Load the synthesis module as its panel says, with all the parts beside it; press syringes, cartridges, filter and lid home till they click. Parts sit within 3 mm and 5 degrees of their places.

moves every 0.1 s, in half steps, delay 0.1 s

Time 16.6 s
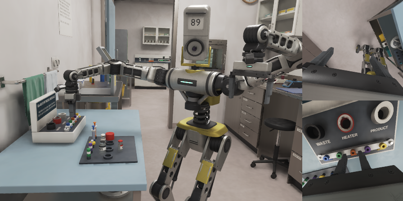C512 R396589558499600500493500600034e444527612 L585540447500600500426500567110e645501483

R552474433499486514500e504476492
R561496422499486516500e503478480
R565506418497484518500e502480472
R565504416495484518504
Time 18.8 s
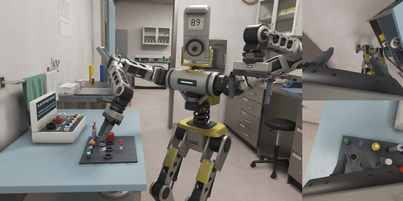C512 R448594491456587475451500587038e453519569 L585540447500600500426500567110e645501483

R500526500
R500528502
R498518500e502502494
R500510500
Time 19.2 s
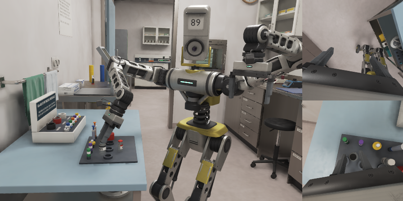C512 R448599491456587476451500587038e453521568 L585540447500600500426500567110e645501483

hold
hold
R500500500500500500462
hold
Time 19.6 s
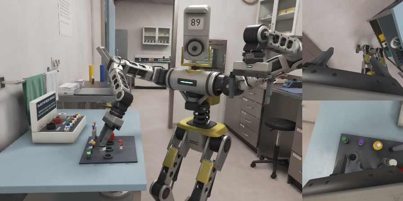C512 R448600491457587475451500587038e453521567 L585540447500600500426500567110e645501483

hold
hold
hold
hold
R500476500
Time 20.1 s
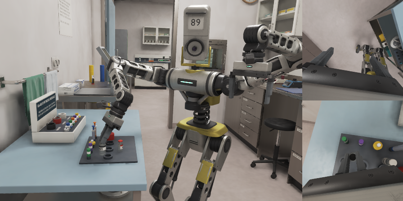C512 R448600491456587475451500587019e453521567 L585540447500600500426500567110e645501483

R500450500
R494428504
R481420511500502500500
R454436527500506500500
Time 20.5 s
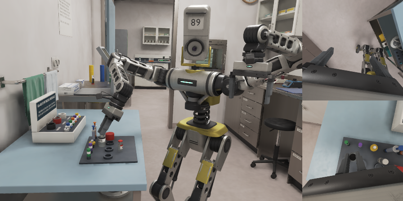C512 R447588492456587475451500587019e453517570 L585540447500600500426500567110e645501483

R427462542500510500500
R415480549500510500500e483494553
R413484551500512500500
R413484551500512500500
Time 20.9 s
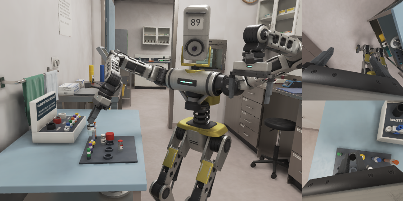C512 R431580501455587478457500590019e450513581 L585540447500600500426500567110e645501483

R411486551500512500500
R411486551500512500500
R413484551500512502500
R413484551500512502500
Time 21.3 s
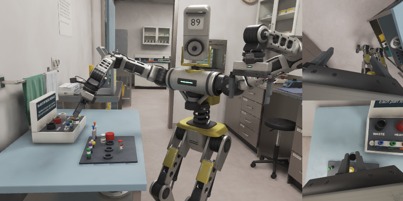C512 R412576512454587483466500594019e447515591 L585540447500600500426500567110e645501483

R413486551500510500500e497504524
R413486551500510500500
R413484551502512502500
R417486549502512500500
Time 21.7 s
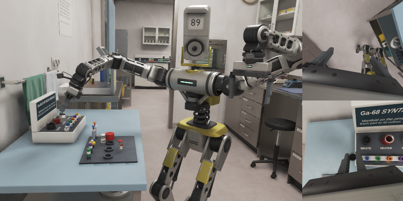C512 R392573524452587487473500596019e446516597 L585540447500600500426500567110e645501483

R423490545500510500500
R437504538500508502500
R452520527500506502500
R473530514500504500500
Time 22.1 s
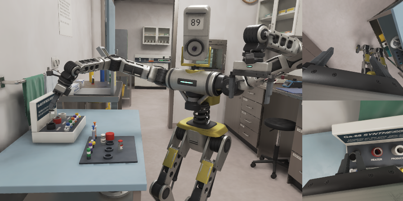C512 R377573533451587490480500598019e445520597 L585540447500600500426500567110e645501483

R492530503
R500518500
hold
hold
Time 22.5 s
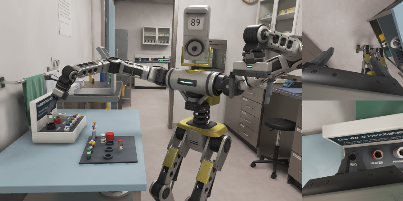C512 R374578534451587491482500598019e444523596 L585540447500600500426500567110e645501483

hold
R500506498
R500514498
R500520498
R500522500
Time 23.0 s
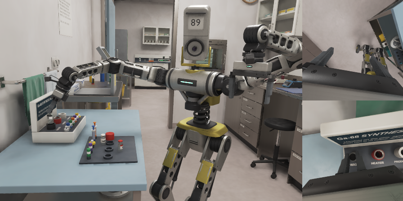C512 R374580534451587491482500598019e444523596 L585540447500600500426500567110e645501483

R500524500
R500528500
R500524500
R500516500
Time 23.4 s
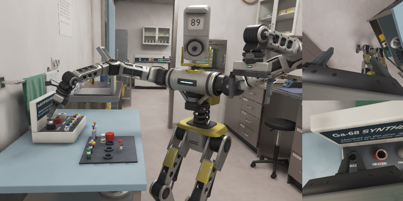C512 R374585534451587491482500598019e444525596 L585540447500600500426500567110e645501483

R502508500
hold
R500502500
hold
R500502500500500500517
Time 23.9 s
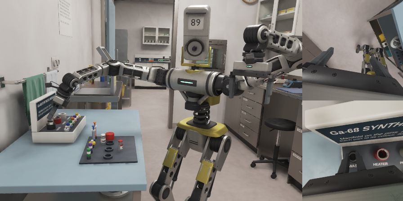C512 R374587534451587491482500598019e444526596 L585540447500600500426500567110e645501483

hold
hold
hold
R500496500
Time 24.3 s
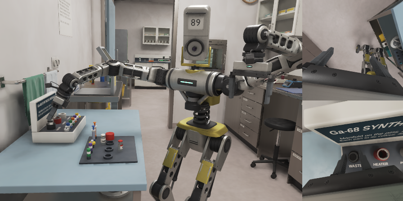C512 R374587534451587491482500598036e444526596 L585540447500600500426500567110e645501483

R506476500
R518456501e505470514
R542450495500498500500
R567460488500494500500
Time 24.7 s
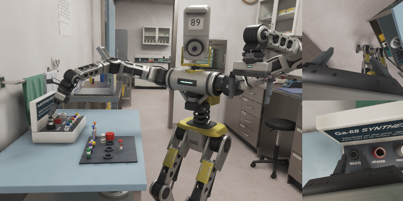C512 R377581534451587491481500598036e444523597 L585539447500600500426500567110e645501483

R585486481500492500500
R596510476500490500500e500498524
R598520472500490498500e497510514
R598520470500490498503e500502502
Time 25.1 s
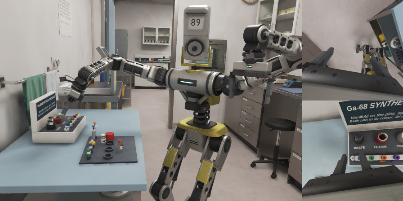C512 R397579529451586487475500597036e445519604 L585540447500600500426500567110e645501483

R600520470500488500500
R600520470500488500500
R600520470500490498500
R598520472500490498500
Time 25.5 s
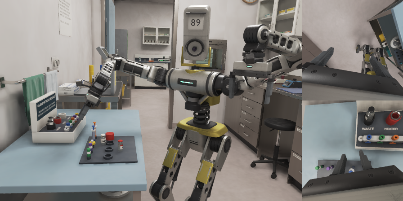C512 R419583523452586483467500594039e445519603 L585540447500600500426500567110e645501483

R598520472500490500500e504490462
R598520472500490500500e507486454
R596518472500488500500
R590520474500490498500
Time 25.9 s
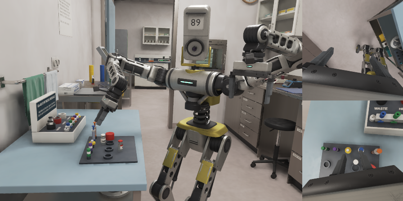C512 R441587517454586480459500591039e446517595 L585540447500600500426500567110e645501483

R573528479500492498500
R555534483500494500500
R533536492
R512532497500498500500
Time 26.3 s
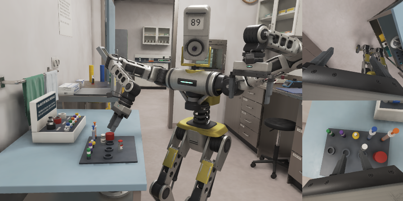C512 R456594512455586477454500589039e447519584 L585540447500600500426500567110e645501483

R502520500
hold
hold
hold
R515496485500498498500
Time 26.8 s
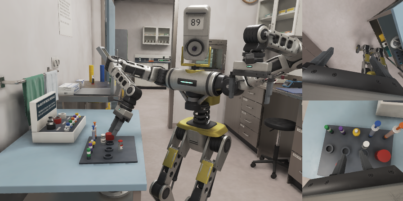C512 R456597512455586477454500589039e447521582 L585540447500600500426500567110e645501483

R532490468500496500500e514490463
R543488457500494500500e521488449
R545490457500494500500
R532504470500496500500
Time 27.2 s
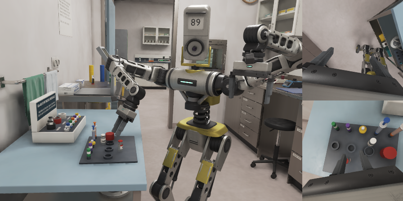C512 R462596506456587476451500587039e450519575 L585540447500600500426500567110e645501483

R515516485
R504514494500498500500
hold
hold
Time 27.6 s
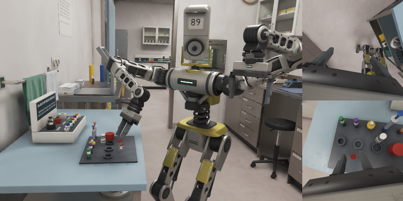C512 R467597502457587475450500586039e452521570 L585540447500600500426500567110e645501483

hold
R500512500
R498524500
R498526500
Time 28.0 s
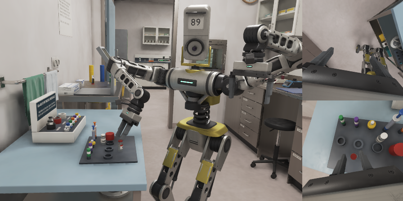C512 R467599502457587475449500586039e452521569 L585540447500600500426500567110e645501483

R500518500
R502510500
hold
hold
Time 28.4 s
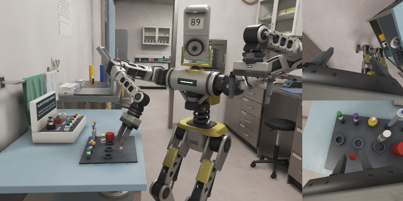C512 R467603502457587475449500586039e452524568 L585540447500600500426500567110e645501483

R500500500500500500461
hold
hold
hold
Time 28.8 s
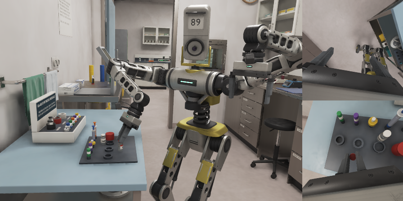C512 R467603502457587475449500586018e452524568 L585540447500600500426500567110e645501483

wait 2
R498478500
R496452502
R479436513500502500500e494462536
R456432525500506500500e489460553
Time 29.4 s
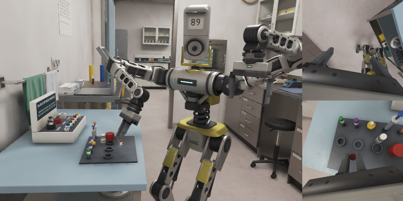C512 R466596502457586475449500586018e452521570 L585540447500600500426500567110e645501483

R437442538500508500500e484470569
R425452545500510500500
R419458547500510500500
R419458547502510500500
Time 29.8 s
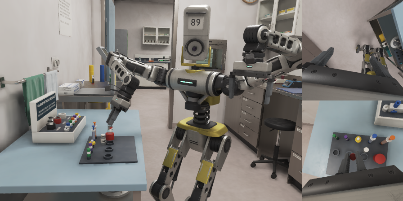C512 R451583511455587477455500589018e448515585 L585540447500600500426500567110e645501483

R419458547502510500500
R419460547500510500500e498494564
R419466549500510500500
R417470551500510502500
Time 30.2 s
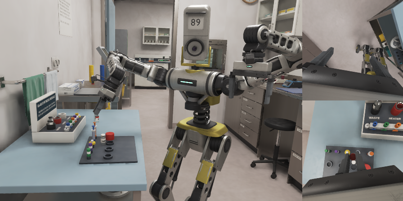C512 R433574522454587481462500592018e447514600 L585540447500600500426500567110e645501483

R415476551500510502500
R415480551500510500500
R413486551500510500500
R413492553500512500500e502510530
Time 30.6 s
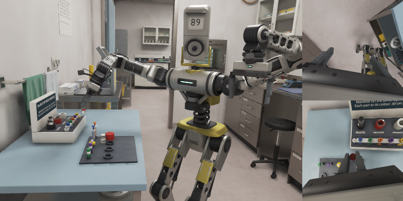C512 R414569533453587484469500595018e446517612 L585540447500600500426500567110e645501483

R413498553500512502500e502508524
R413502553500510502500e501510518
R413506553500510500500
R415508553500510500500
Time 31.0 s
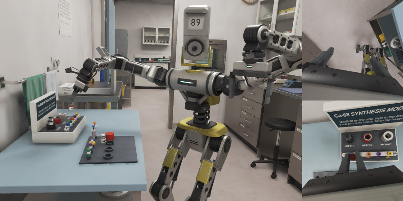C512 R395569545452587488477500597018e447519618 L585540447500600500426500567110e645501483

R417508549500510502500
R423510545502510502500
R440522536500508500500
R456534525500506500500
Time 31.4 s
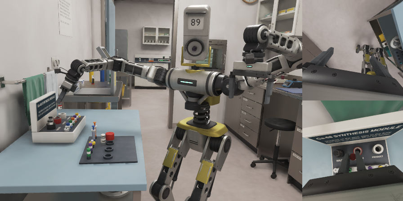C512 R377572555451587492484500599018e446522618 L585540447500600500426500567110e645501483

R477536513
R494532502
R500518500
hold
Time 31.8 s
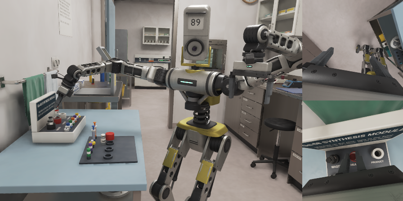C512 R373579558451587493486500599018e445525617 L585540447500600500426500567110e645501483

hold
R502508500
R502516500
R500522500
R500524500
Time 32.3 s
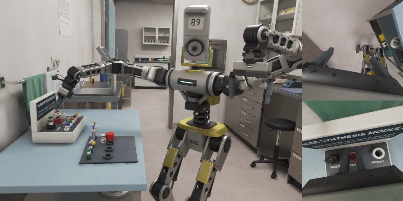C512 R373581558451587493486500599018e445526617 L585540447500600500426500567110e645501483

R500528500
R500532500
R500528500e498504496
R500520500e500496496
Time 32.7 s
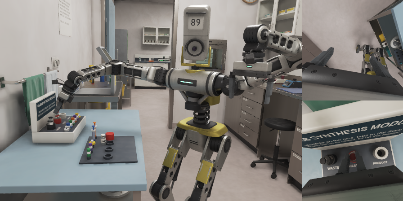C512 R373587558451587493486500599018e445528617 L585540447500600500426500567110e645501483

R500508498e500498498
hold
R500502502
hold
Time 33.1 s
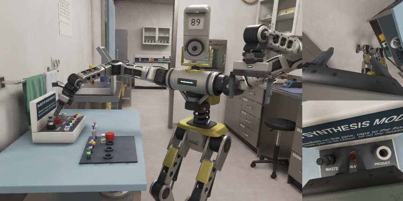C512 R373590558451587493486500599018e444528616 L585540447500600500426500567110e645501483

R500502500500500500518
R500502500
hold
hold
